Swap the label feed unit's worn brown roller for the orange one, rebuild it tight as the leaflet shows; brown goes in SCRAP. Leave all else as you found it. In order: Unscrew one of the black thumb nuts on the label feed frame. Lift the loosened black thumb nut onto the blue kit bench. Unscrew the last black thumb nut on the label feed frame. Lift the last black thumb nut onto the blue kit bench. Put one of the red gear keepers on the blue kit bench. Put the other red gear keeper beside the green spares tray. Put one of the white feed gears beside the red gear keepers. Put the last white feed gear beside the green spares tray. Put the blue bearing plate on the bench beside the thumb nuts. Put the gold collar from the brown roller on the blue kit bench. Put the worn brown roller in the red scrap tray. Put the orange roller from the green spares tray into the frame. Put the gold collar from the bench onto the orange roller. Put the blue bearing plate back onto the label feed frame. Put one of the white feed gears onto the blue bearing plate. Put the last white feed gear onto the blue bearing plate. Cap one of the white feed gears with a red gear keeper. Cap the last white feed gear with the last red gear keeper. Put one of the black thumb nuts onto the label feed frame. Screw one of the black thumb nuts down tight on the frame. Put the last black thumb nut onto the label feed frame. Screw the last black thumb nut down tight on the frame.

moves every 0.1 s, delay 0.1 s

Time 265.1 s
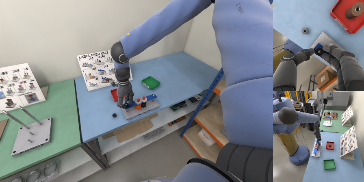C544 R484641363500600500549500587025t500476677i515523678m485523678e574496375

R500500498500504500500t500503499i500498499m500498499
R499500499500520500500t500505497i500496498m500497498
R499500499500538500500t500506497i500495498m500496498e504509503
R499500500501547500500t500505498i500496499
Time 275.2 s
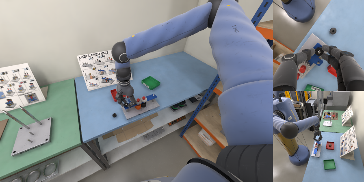C544 R485642363500600500412500548020t500478676i515520678m485521678e584518381

R499498499t500502500i500499500
Rt500501500i500499500m500500499
R499498499500488500500t500499500i500501500m500501500
R500497499501469500500t500497500i500503500m500503500
R500497500501455500500t500496500i500504500m500504500e500494498
R500498500500451500500t500496500i500504500m500504500
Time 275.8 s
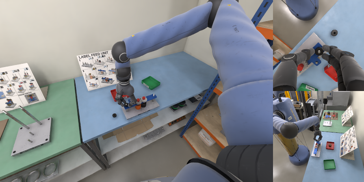C544 R485641363500600500404500529024t500476676i515522678m485522677e584517380

R499498500500451500500
R499499500500451500500i500503500m500502500e499495499
R499499500501451500500t500499500
R499498500501451500500i500502500m500501501e498493498
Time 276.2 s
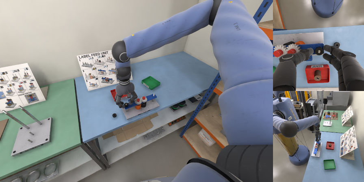C544 R485641364500600500409500459031t500472677i515526678m485526678e583515380

R498498499500451500500
R498498499500451500500m500501500e498494498
R498499499500452500500
R498499499500452500500e499494499
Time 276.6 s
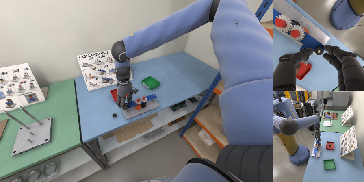C544 R485641364500600500458500409033t500472677i515527678m485527678e582511379

R498498499500451500500
R498498499501451500500e497492498
R499499498501451500500
R499499498500451500500e498493498
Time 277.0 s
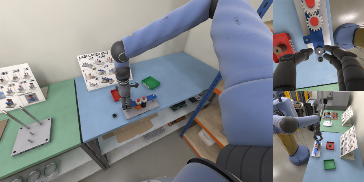C544 R484641364500600500527500404034t500471677i515527678m485527678e580508378

R498498498500451500500
R498498498500451500500
R499499498500450500500e499494498
R499499498500450500500
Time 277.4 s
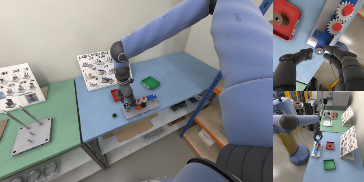C544 R484641364500600500583500445034t500471677i515527678m485527678e578505378

R499498497500450501500e499492497
R500498497500451500500
R500498498500451500500
R499498497500451500500e499494498
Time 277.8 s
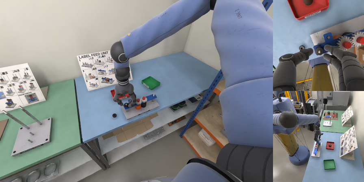C544 R484641363500600500599500514034t500471677i515527678m485527678e577501376

R500499498500451500500
R501499498500451500500e499492497
R500499498500459501500
R500498498500477500500
